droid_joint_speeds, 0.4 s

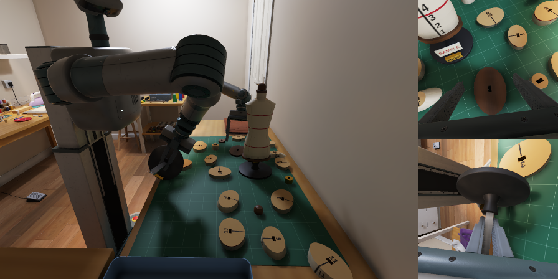R joints 99 19 -126 130 -70 52 4, 272 -73 95, -51 2 -86, 86 -2 -51, 16. L joints 71 57 -88 92 -67 65 -75, 577 274 70, -10 -55 -83, -99 17 0, 112. Torso joints 698. Base. Camera 563 -780 528, -13 91 -40, 99 13 -2

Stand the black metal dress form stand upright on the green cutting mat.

[0.10, -0.69, 0.04, -0.26, 0.26, 0.32, 0.56, 1.00, 0.00, 0.00, 0.00, 0.00, 0.00, 0.00, 0.01, 0.12, 0.000, 0.000, 0.000, 0.000]
